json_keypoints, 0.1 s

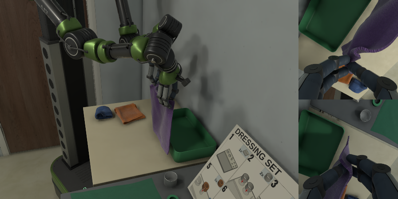R 688 7 1093, 0 0 -100, 8 -100 0, 0, tips 0 -5 146, 12 5 147, -12 5 147. L 532 93 1093, 0 0 -100, 8 -100 0, 0, tips 0 8 145, 12 -6 146, -12 -5 146. Base. Camera 1216 -578 1564, -63 59 -50, 67 74 2
{"right": {"points": [687.8, 6.7, 1213.1, 686.8, 16.7, 1093.1, 688.5, -3.3, 1093.1], "thumb": [0.0, -5.2, 145.8], "index": [11.5, 5.0, 147.1], "middle": [-11.5, 4.8, 147.0]}, "left": {"points": [531.9, 92.9, 1213.2, 532.9, 82.7, 1093.3, 531.2, 102.6, 1093.2], "thumb": [0.0, 8.0, 144.7], "index": [11.5, -5.6, 146.2], "middle": [-11.5, -5.5, 146.3]}, "base": [0.0, 0.0, 0.000]}

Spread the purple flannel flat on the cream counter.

{"right": {"points": [687.6, 7.0, 1213.2, 686.7, 17.0, 1093.2, 688.4, -3.0, 1093.2], "thumb": [0.0, 20.9, 130.0], "index": [11.5, -16.1, 135.9], "middle": [-11.5, -14.9, 136.8]}, "left": {"points": [532.0, 92.8, 1213.2, 532.9, 82.8, 1093.3, 531.2, 102.7, 1093.2], "thumb": [0.0, -14.7, 131.7], "index": [11.5, 11.5, 137.7], "middle": [-11.5, 12.4, 136.9]}, "base": [-0.1, 0.0, 0.000]}
